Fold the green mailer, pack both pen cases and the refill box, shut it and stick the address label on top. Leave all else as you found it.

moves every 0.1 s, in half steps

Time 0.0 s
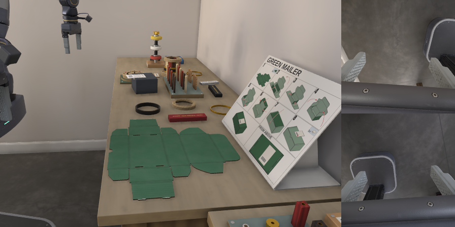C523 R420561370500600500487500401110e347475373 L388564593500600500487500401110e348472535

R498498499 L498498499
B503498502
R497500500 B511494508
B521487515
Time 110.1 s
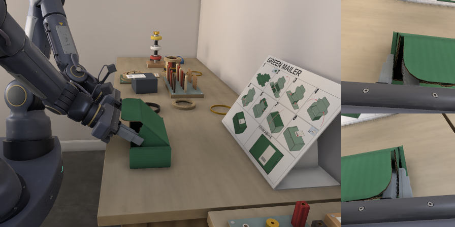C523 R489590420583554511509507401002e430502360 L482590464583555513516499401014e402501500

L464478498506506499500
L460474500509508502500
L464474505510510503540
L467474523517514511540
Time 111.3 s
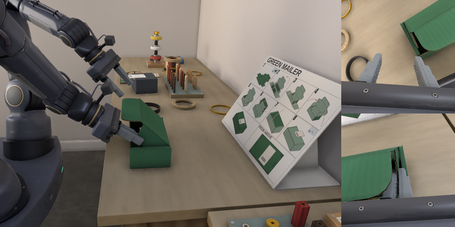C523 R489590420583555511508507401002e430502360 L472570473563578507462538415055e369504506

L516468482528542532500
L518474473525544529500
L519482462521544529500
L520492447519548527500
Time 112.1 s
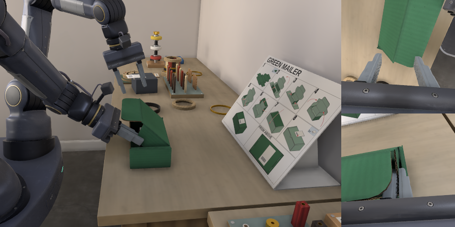C523 R489590420583555511508507401002e430502360 L481565455527596503407527475055e400500496

R497500498496496499500 L508532470506522512500
R496500495490492497512 L503540487502510504500
R496500495490492497500 L497530498
L496512502
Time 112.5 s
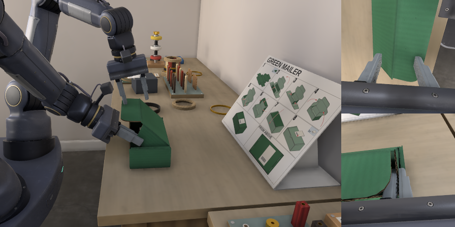C523 R489590419583554512513502401002e429502359 L482573451522598503404522486055e407501494

hold
hold
hold
hold
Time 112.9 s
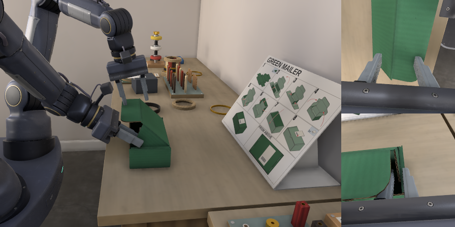C523 R489590419583554512513501401014e429502359 L482573451522597503404522486055e407501494

R487492497497498500500
R470480492496496499500
R462472491494494498500
R463474489491492498500
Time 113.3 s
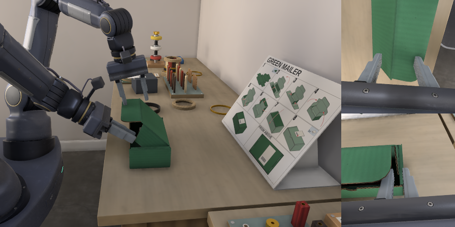C523 R483586417583554513517497401014e423501356 L482573451522597503404522486055e407501494

R473480476482486507500
R486486459475482516500
R492488448470478522540
R499490449468476526540
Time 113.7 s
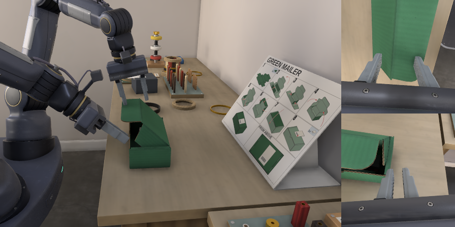C523 R480583408573567512532482407014e406501346 L482573451522597503404522486055e407501494

R501490453468476526540
R504494465472470524540
R509498479479462524540
R513500490483458525538
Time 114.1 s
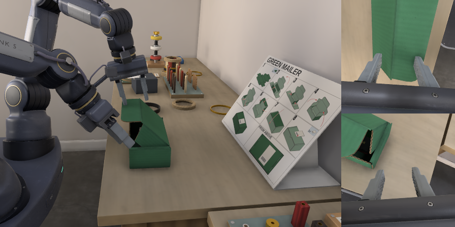C523 R482582402557581515557475422054e398503343 L482573451522597503404522486055e407501494

R516500495486454525500
R520502500486450527500
R520502503486448527500
R520504507488448526500
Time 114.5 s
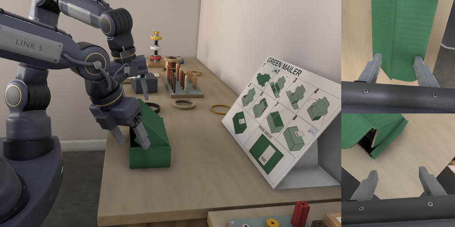C523 R487582402535591522583481447070e406501346 L482573451522597503404522486055e407501494

R520504510488450526500
R519508517487450523500
R522514530491446515500
R525518539493444512500
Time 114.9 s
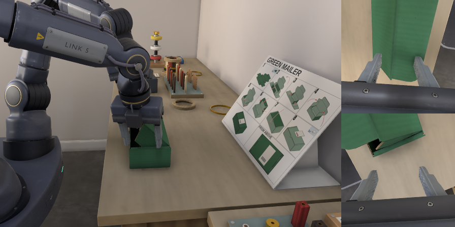C523 R492585407507597523599495490070e423502353 L482573451522597503404522486055e407501494

R525520547493444512500
R514524544494458508500
R504534531499480502500
R496534515
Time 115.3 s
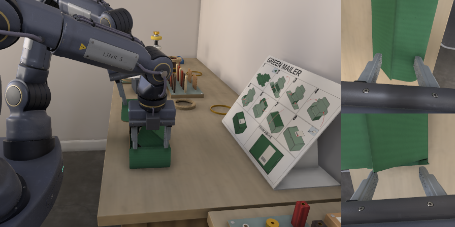C523 R495592415497598521599500515070e438505359 L482573451522597503404522486055e407501494

R496524505
R499516502
R498516499
R498516499
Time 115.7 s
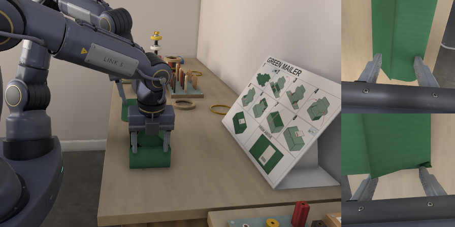C523 R495594415497598522599500515070e439506360 L482573451522597503404523486055e407501494

hold
hold
L498514503
L496530505
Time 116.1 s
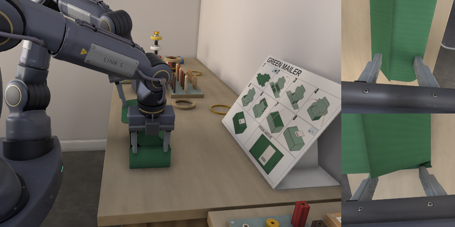C523 R495594415497597522599500515070e439506360 L481575451522597503404522486055e407501494

L498534503
L500534503
L508530503
L512526504
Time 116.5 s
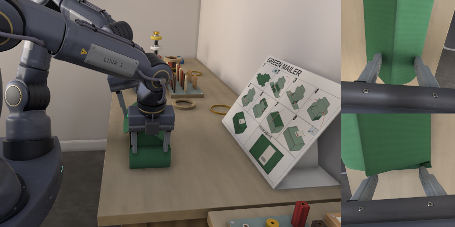C523 R495594415497597522599500515070e439506360 L482581451522598503404522486055e409501494

L516520505
L519516505
L521510506
L519510505
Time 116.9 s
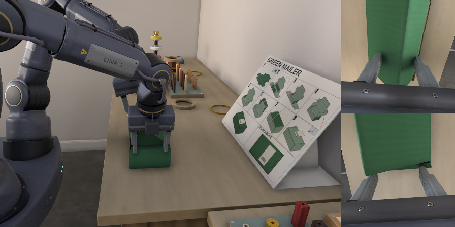C523 R495594415497597522599500515070e439506360 L486585452522598503403522485056e412502493

L513512503
L506514502501500498500
L499514502
L494516501
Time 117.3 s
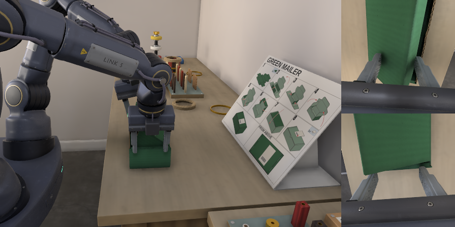C523 R495594415497597522599500515070e439506360 L487587452522598503404522486056e414503492

L490516500500500503500
L490518500500500510508
L488518499498500516500
L487520500498500519512
